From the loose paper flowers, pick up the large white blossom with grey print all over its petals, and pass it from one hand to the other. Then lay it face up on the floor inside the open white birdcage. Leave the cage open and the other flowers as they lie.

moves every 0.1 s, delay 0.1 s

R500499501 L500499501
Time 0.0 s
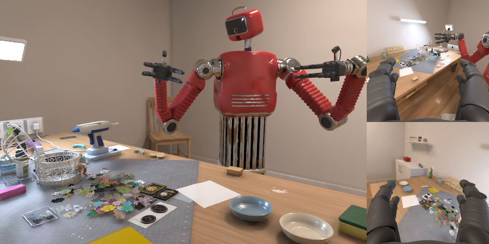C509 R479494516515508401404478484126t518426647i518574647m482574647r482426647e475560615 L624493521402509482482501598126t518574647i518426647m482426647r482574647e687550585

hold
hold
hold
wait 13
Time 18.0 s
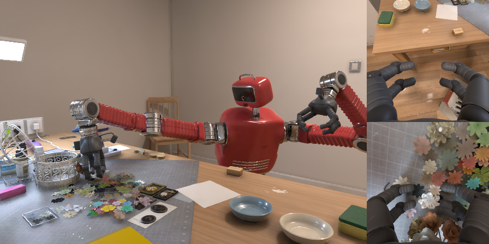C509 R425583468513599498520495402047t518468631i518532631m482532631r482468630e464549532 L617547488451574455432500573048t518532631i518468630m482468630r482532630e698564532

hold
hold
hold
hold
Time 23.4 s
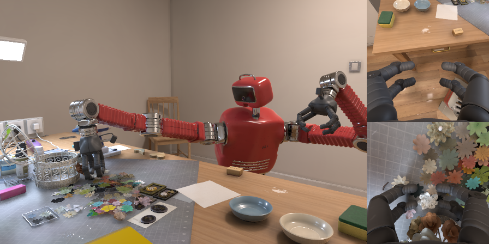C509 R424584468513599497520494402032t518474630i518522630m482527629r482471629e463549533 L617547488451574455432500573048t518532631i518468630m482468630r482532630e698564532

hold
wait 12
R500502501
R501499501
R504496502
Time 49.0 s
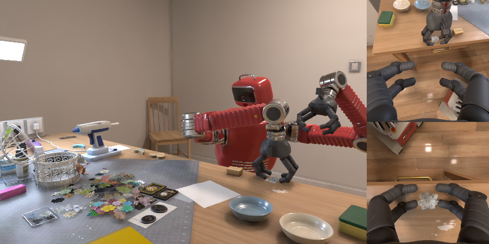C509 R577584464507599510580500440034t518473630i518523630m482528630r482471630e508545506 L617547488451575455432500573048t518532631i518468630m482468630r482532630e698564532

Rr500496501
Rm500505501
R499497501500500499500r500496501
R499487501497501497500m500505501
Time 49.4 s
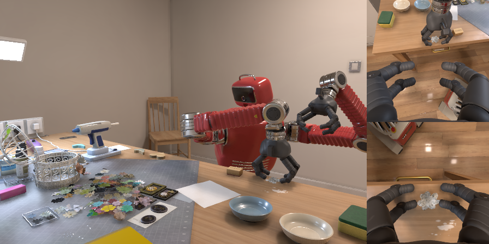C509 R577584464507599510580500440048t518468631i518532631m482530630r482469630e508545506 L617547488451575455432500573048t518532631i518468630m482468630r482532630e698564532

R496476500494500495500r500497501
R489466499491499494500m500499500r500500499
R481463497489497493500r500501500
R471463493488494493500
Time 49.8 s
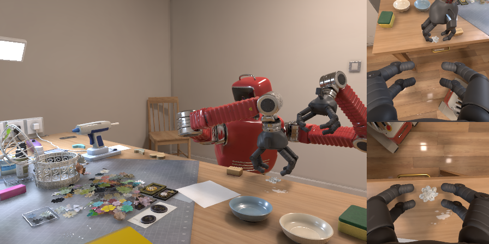C509 R574575464514599500580489441048t518468631i518532631m482534631r482467631e501542510 L617547488451574455432500573048t518532631i518468630m482468630r482532630e698564532

R464464491487492493500r500501500e466494517 L497500499500500499500
R462466491487491493500e466496518 L487504493503500497500
R462465490486492493500e468498518 L475509485506500493500e476488487
R464466490486492493500e472501517 L466514479508500490500e469477486
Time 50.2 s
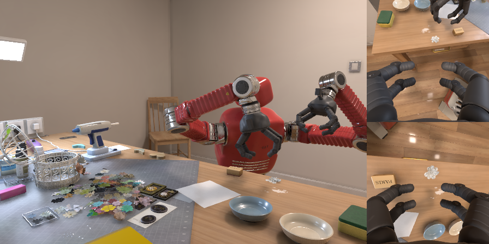C509 R560560459525595485584470454048t518468631i518532631m482532631r482468631e487540517 L614549486453577457432500573048t518532631i518468630m482468630r482532630e693561529

R464465489486492492500e474502517 L461517475509500489500e461475485
R465465490486493492500 L458516475510500489500
R468466489486494492500 L459517475510500489500e450477487
R468466489486493492500 L458519474510500489500e446477490
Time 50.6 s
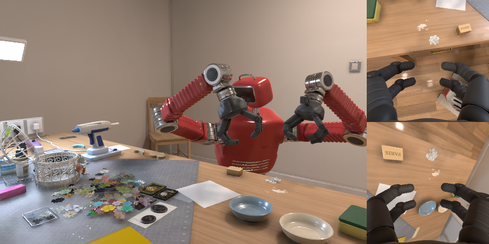C509 R546546454538587470583453471048t518468631i518532631m482532631r482468631e477541523 L598556476466589469432499574048t518532631i518468630m482468630r482532630e675551522

R469468490487493492500 L459519476509500489500
R476474493489495494500 L461521479509500489500
R482481494492497495500 L465522481508500489500
R490488497495498497500 L472518485506500492500
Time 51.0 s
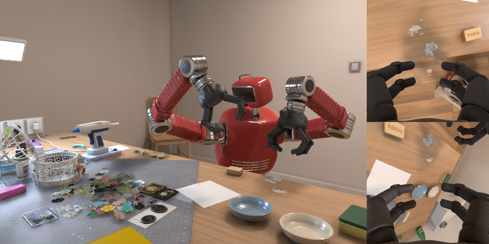C509 R535534449550577459580441487048t518468631i518532631m482532631r482468631e472542526 L582566466481597483432499574048t518532631i518468630m482468630r482532630e649545520

L479514490505500494500
L488507495
L495502499
hold
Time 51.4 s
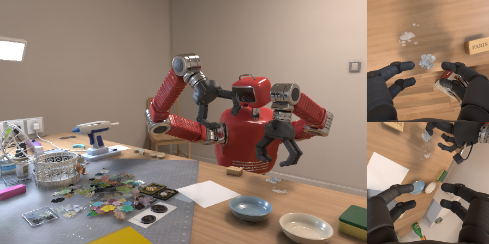C509 R533533449552574458579439490048t518468631i518532631m482532631r482468631e472543527 L575571462488599490433499574048t518532631i518468630m482468630r482532630e637544521

hold
hold
Rt500496505i500505505m500505505r500495505
Rt500483513i500518513m500518513r500482513
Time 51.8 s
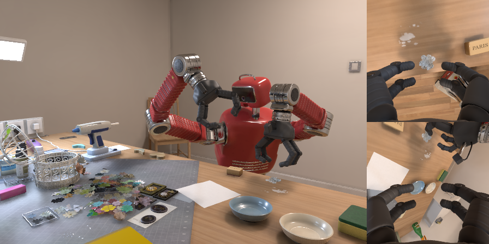C509 R533533449552574458579439490050t518467632i518533632m482533632r482467631e472543527 L575571462488599489432500574048t518532631i518468630m482468630r482532630e637545521

Rt500472516i500532516m500532516r500468516
Rt500467510i500535510m500535510r500465510
Rt500478504r500476504
Rt500486500i500511500m500511500
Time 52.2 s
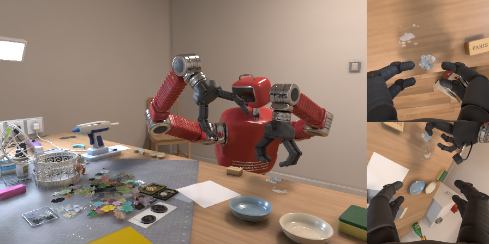C509 R533533449552574458579439490122t518433647i518571647m482571647r482429647e472543527 L575571462488599489432500574048t518532631i518468630m482468630r482532630e637545521

Rr500497500
Ri500501500m500501500
hold
Le501494501
Le503488503
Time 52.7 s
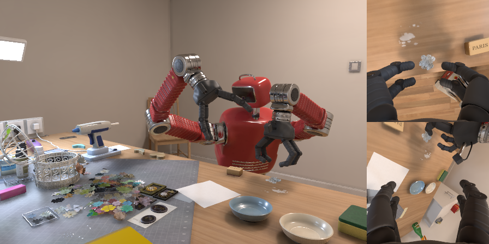C509 R533533449552574458579439490126t518426647i518574647m482574647r482426647e472543527 L575571462488599489433500574048t518532631i518468630m482468630r482532630e637544521

Le502485505
Le501485505
Le501484506
R500499500 Le501479508
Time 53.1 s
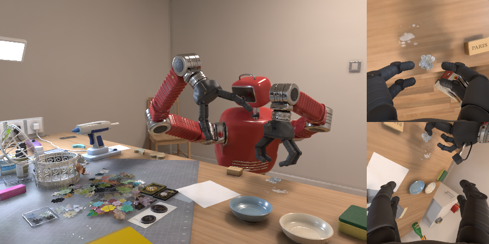C509 R533533449552574458579439490126t518426647i518574646m482574647r482426647e472543527 L575571462488599489433500574048t518532631i518468630m482468630r482532630e638541522

Le501477509
Re501500500 L500498501500500499500e500466514
Rt500503500i500496500m500496500r500503500 L500503500501500498500e495465515
Rt500507500i500493500m500493500r500507500 L501509497503499496500
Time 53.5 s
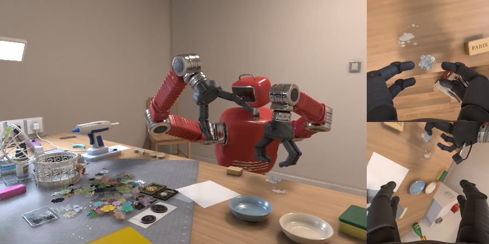C509 R533533448552574458579439490126t518426647i518574646m482574647r482426647e472543527 L575572463489599490433500575048t518532631i518468630m482468630r482532630e637534525

Rt500509499i500490500m500490500r500510500 L499517496505499495500
Rt500510500i500490500m500490500r500510500 L496525497506500495500
Rt500509500i500489500m500490500r500510500 L498520498504500495500
Rt500507500i500489500m500489500r500511500 L499514500
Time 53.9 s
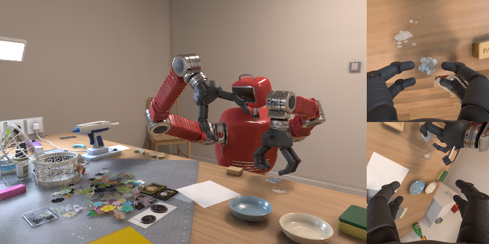C509 R533533448552574458579439489108t518438647i518562647m482562647r482438647e472543527 L575580461495600497432499574048t518532631i518468630m482468630r482532630e628538525

Rt500505500i500489500m500489500r500511500 L499511500
Rt500505500i500489500m500489500r500511500 L500510500501500499500
Rt500506500i500488500m500489500r500511500 L501506500
Rt500508500i500488500m500489500r500511500
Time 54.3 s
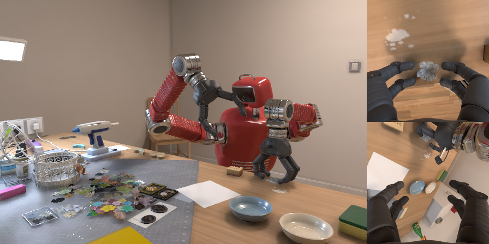C509 R533533449552574458579439490087t518445647i518549647m482549647r482451647e472542527 L575585461498600498432500574048t518532631i518468630m482468630r482532630e627541525

Rt500508500i500488500m500489500r500511500 L500501501m500500501
Rt500509500i500489500m500488500r500511500 Lr500500501
Rt500509500i500488500m500488500r500512500
Rt500509500i500488500m500488500r500512500
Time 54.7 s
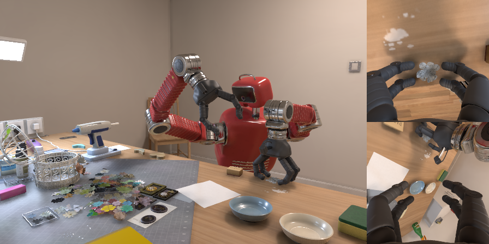C509 R533533449552574458579439490063t518455647i518535647m482536647r482463647e472543527 L575585461498600498432500574047t518532631i518468630m482468630r482532630e627541525

Rt500509500i500488500m500488500r500512500 Lr500501502
Rt500509500i500495500m500494500r500506500 Lm500500502
Rt500510500i500495500m500494500r500506500
Rt500511500r500504500
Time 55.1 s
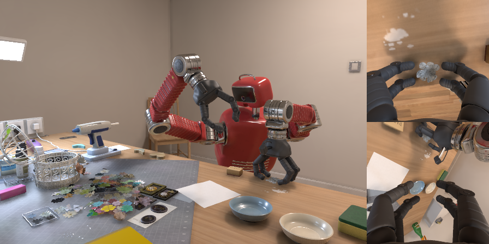C509 R533533449552574458579439490041t518467647i518524647m482525647r482475647e472543527 L575585461498600498432500574047t518532631i518468630m482468630r482531630e626541525

hold
Rt500504498i500494498m500494498r500507498 Lt500499500i500502501m500502501r500499501
Rt500502500i500499500m500499500r500501500 Lt500496499i500505500m500505500r500495500
Rt500502500i500499500m500498500r500501500 Li500505500
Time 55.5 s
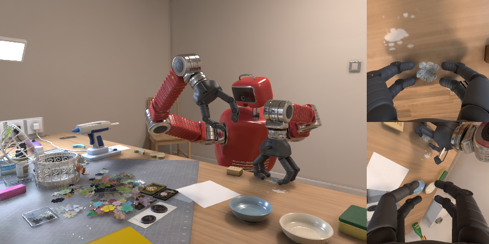C509 R533533449552574458579439490027t518476646i518520646m482520646r482481646e472543527 L575585461498600498432500574046t518531631i518469631m482468630r482531630e626541525

Rt500504499i500498499m500497499r500502499 Lt500496500i500505500m500505500r500495500
Rt500501500i500501500m500501500r500499500 Lt500495500i500505500m500505500r500495500
Rt500501500 Li500505500
Lt500497500i500505500m500504501r500496501
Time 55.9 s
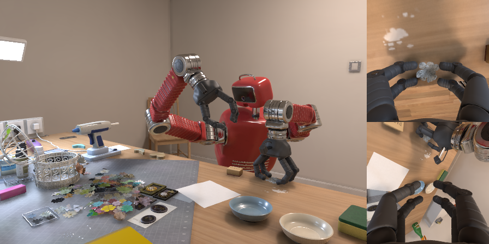C509 R533533449552574458579439490024t518478646i518519646m482519646r482481646e472543527 L575585461498600499432500574035t518526630i518475631m482474630r482526630e627541525

Lt500498500i500505500m500504501r500496501
Rr500499500 Lt500498500i500505500m500504501r500496501
Lt500497500i500505500m500504501r500496501
Lt500497500i500499500m500504501r500501501
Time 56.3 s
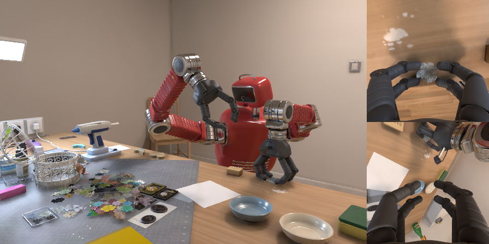C509 R533532449552574458579439490025t518479646i518520646m482521646r482480646e472543527 L575585461498600499432500574027t518523631i518480631m482478630r482522630e627541525

Lt500502500i500499500m500505501
Lt500500499i500502499m500501500r500499500
Lt500499499i500506498m500502499r500496499
Li500505498
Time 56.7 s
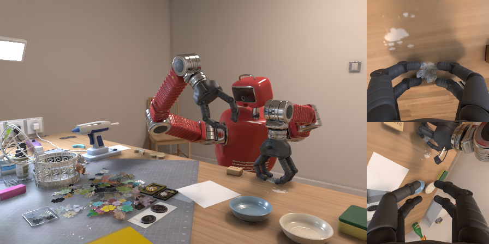C509 R533533449552574458579439490025t518479646i518520646m482521646r482479646e472543527 L575585461498600498432500574027t518523630i518480631m482480630r482523630e627541525

hold
Li500503499
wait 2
L500495500499500501500
L501489501498500502500
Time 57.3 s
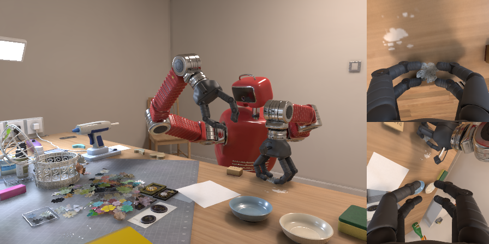C509 R533532449552574458579439490025t518479646i518520646m482521646r482479646e472543527 L575585461498600499432500574026t518522630i518481630m482480630r482522630e627540525

L502481501497500505500
L502475502497500509500
L503472503497501514500
L503470503497502517500
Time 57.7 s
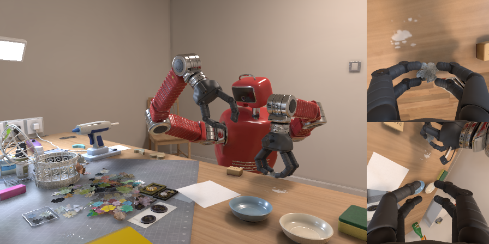C509 R533532449552574458579439490025t518479646i518520646m482521646r482479646e472542527 L575578461489599495433496574026t518522630i518481631m482480630r482522630e637536524

L503471502498504518500
R501499501 L501475502499507518500
R507499501 L501479501499508518500
R515499503 L501481501499509517500
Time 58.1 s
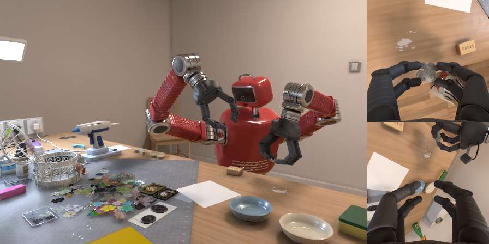C509 R533533449552574458579439490025t518479646i518520646m482521646r482479646e472542527 L575567462464593493441483579026t518522630i518481631m482480630r482522630e651535524

R522498505 L499483501499510516500
R527499505 L499484501499510516500
R532498505e510494494 L500484500500510516500
R533498505e510493495 L500484501500510516500
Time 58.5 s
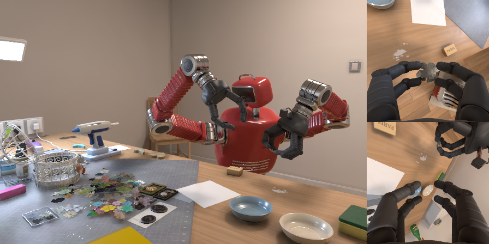C509 R543533450552574458579439490025t518479646i518520646m482521646r482479646e475541524 L574560462443582498457472586026t518522630i518481631m482480630r482522630e657540522

R533499506 L499484501499510516500
R532500506 L499484500499510516500
R528504506 L499486500500509514500
R524507505 L499489501500507512500
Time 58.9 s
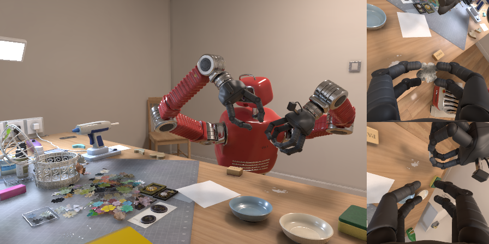C509 R557533452552574458579439489025t518479646i518520646m482521646r482479646e480539522 L574553462426567507478466591026t518522630i518481631m482480630r482522630e659545521

R518510505 L499493501499504507500
R514511505
R510510504
R507508503
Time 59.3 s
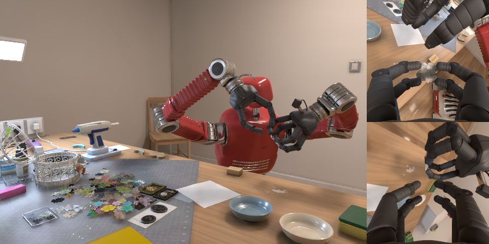C509 R564538454552574458579439490025t518479646i518520646m482521646r482479646e481541520 L573551462421561510485465592026t518522630i518481631m482480630r482522630e660547520

R504504502 L500498501
hold
hold
R503502503
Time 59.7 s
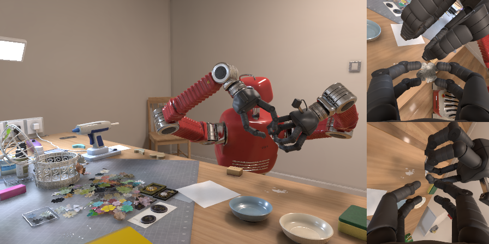C509 R566540454552574458579439490025t518479646i518520646m482521646r482479646e481542520 L573551462421561510485465592026t518522630i518481631m482480630r482522630e659547520

R506506505
R508507506
R508506506e499499501
R508507506
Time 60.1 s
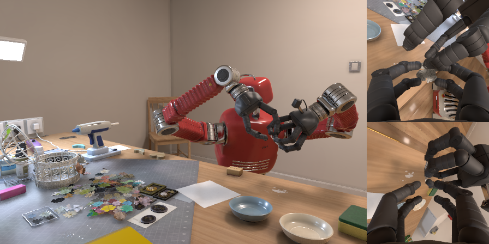C509 R569543456552574458579439489025t518479646i518520646m482521646r482479646e480542520 L573551462421561510485465592026t518522630i518481631m482480630r482522630e659547520

R507506506
R504505504
hold
R500498501
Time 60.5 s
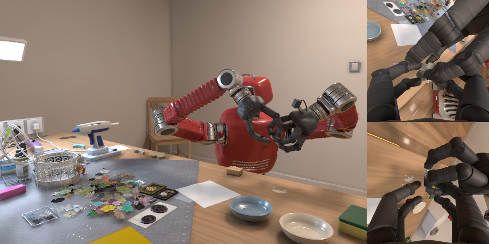C509 R570545458552574458579439490026t518479646i518520646m482521646r482479646e480543520 L573551462421561510485465592026t518522630i518481631m482480630r482522630e659547520

Rt500501500i500499500m500499500r500501500
Rt500505500i500496500m500496500r500505500 Lr500496498
hold
Rt500505500i500496500m500496500r500505500
Rt500505500i500496500m500495500r500505500
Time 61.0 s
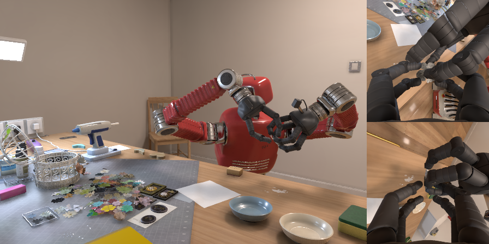C509 R570545458552574458579439490017t518484646i518517646m482517646r482484646e480543520 L573551462421561510485465592026t518522630i518480631m482480630r482521630e660547520

Rt500505500i500496500r500505500 Lr500497499
Rt500505500i500496500m500495500r500505500
Rt500505500i500496500m500495500r500505500
Rt500499500i500496500m500495500r500505500
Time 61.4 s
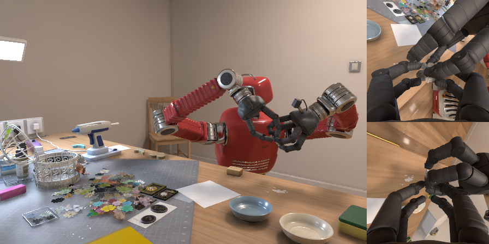C509 R570545458552574458579439490008t518488647i518513646m482512646r482489647e480543520 L573551462421561510485465592026t518522630i518480631m482480630r482521630e660547520

Rt500499500i500496500m500495500r500505500
Ri500496500m500495500r500505500
Ri500496500m500495500r500504500
Ri500495500
Rt500504499i500497499m500496498r500504498
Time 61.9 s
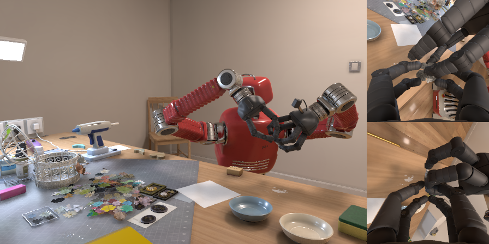C509 R570545458552574458579439490005t518487647i518508647m482507647r482493647e480543520 L573551462421561510485465592026t518522630i518480631m482480630r482521630e660547520

Rt500506497i500494497m500493496r500508496
Ri500495497
Rt500506498i500494497m500493497r500508497
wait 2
Li500502500m500501500r500498500
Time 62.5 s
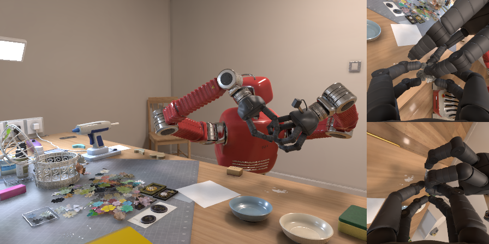C509 R570545458552574458579439490003t518489647i518508646m482507647r482495647e480543520 L573551462421561510485465592026t518522630i518480631m482480630r482521630e660547520

Lt500501500i500501500m500501500r500499500
Li500499500m500499500r500501500
Lt500501500
Lt500501500i500498500m500498500r500501500
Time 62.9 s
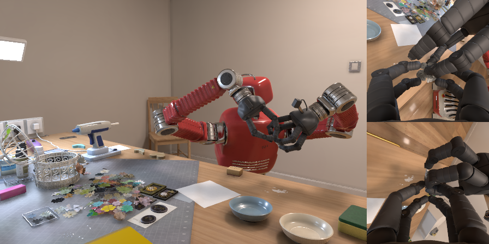C509 R570545458552574458579439490003t518489647i518508646m482507647r482495647e480543520 L573551462421561510485465592028t518523630i518479631m482479630r482523630e660547520

Lt500502500m500498500r500501500
Lt500506500i500494500m500494500r500505500
Lt500508500i500490500m500491500r500510500
Lt500506501r500508500
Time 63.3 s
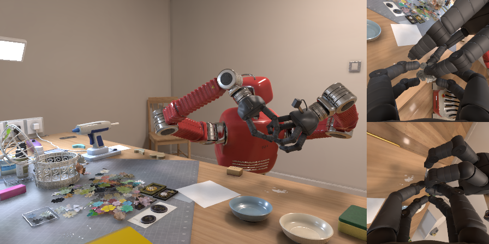C509 R570545458552574458579439490003t518489647i518508646m482507647r482495647e480543520 L573551462421561510485465592038t518528630i518474631m482474630r482527630e660547520

Lr500504500
L504497501
L511496502
R496496500 L521495503t500499499
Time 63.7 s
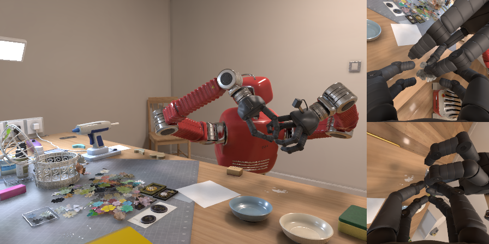C509 R570545458552574458579439490003t518489647i518508646m482507647r482495647e480543520 L575551462421561510485465592047t518532631i518469631m482469630r482531630e661547521

R489491497 L530495504
R478488495500502501500 L538496506e532501506
R467488496501504502500 L544499508e537504507
R458490499501506503500 L542500508e534505508
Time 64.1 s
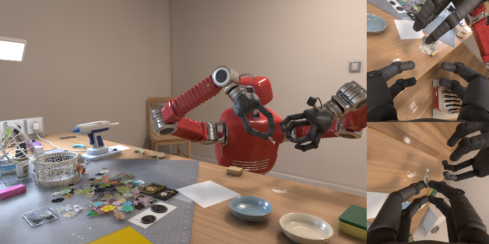C509 R562542456550575457579440487003t518489647i518508646m482507647r482495647e478542522 L590550465421561510485465593046t518531630i518469631m482469630r482531630e674548523

R451495501501508504500 L535501506
R445495503500510505500 L523499506
R445496504500511505500e479500520 L510499504
R444498503501511506500e480500521
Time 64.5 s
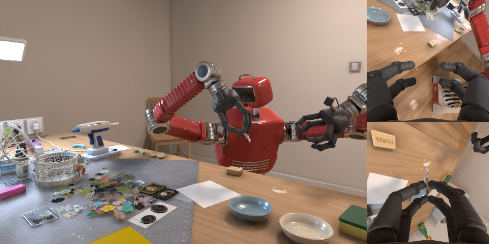C509 R540541456539578451580445476003t518489647i518508646m482507647r482495647e469543529 L600550467421561510485465592046t518531630i518469631m482469630r482531630e682550526

R445497504501511506500e483501518
R444496504501511506500e484502518
R444496504501511505500
R445498503501511505500
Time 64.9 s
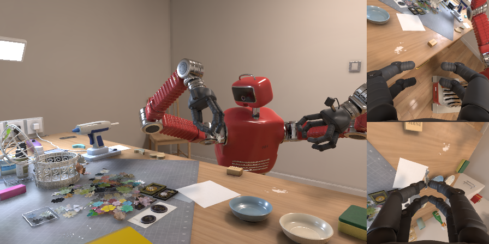C509 R517540457525581448579452463003t518489647i518508646m482507647r482495647e462544537 L600550467421561510485465592046t518531630i518469631m482469630r482531630e682549526

R446498503501510505500
R446498504501510506500
R445498504501510506500
R446499503501510505500e491501514
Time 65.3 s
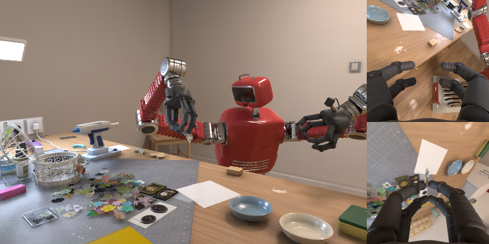C509 R493540458511583446577458451003t518489647i518508646m482507647r482495647e457546542 L600550467421561510485465592046t518531630i518469631m482469630r482531630e682549526

R445499503501510505500
R445499504500510505500
R445500504501510505500
R444501503501510505500
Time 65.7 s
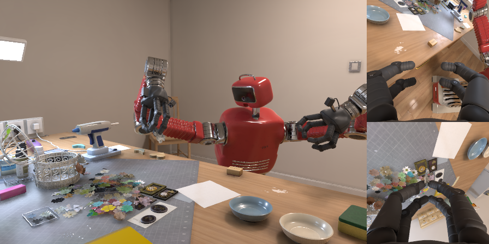C509 R470540458498584446572463440003t518489647i518508646m482507647r482495647e454547547 L600550467421561510485465592046t518531630i518469631m482469630r482531630e682550526

R446501503500509505500
R445502503500509505500
R445502503501509505500e497500507
R445502503501509505500
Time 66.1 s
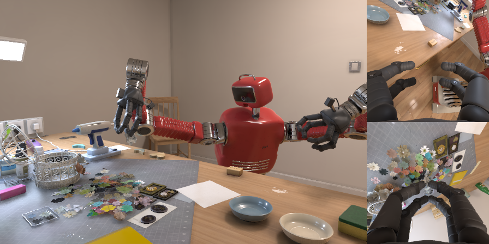C509 R447542459486585448566469431003t518489647i518508646m482507647r482495647e453548549 L600550466421561510485465592046t518531630i518469631m482469630r482531630e682549526

R445502504500509505500
R445503503500509505500
R446503502500509505500
R446502503500509505500
